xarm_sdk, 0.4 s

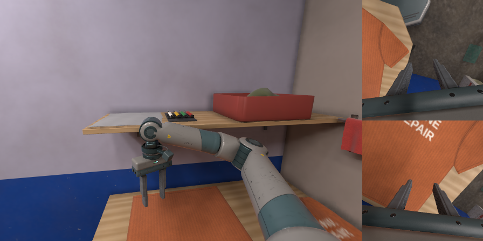R 559 -326 1013, 1 0 -100, 11 99 0, 56. L 495 81 1073, 1 0 -100, 11 99 0, 56. Base. Head -42 12. Camera 123 -63 1407, 73 -66 -21, -67 -74 0
right.set_servo_cartesian([559.2, -326.4, 1013.1, -179.9, 0.4, 173.8])
right.set_gripper_position(372)
left.set_servo_cartesian([495.5, 80.9, 1073.0, 179.8, 0.3, 174.0])
left.set_gripper_position(370)
base.move(0.0, 0.0, 0.0)
head.move(-42.1, 12.0)

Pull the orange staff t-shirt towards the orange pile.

right.set_servo_cartesian([543.5, -318.1, 985.4, -179.6, 0.8, 170.9])
left.set_servo_cartesian([474.9, 59.6, 1061.7, 179.7, 0.1, 171.9])
base.move(0.3, -0.1, 0.0)
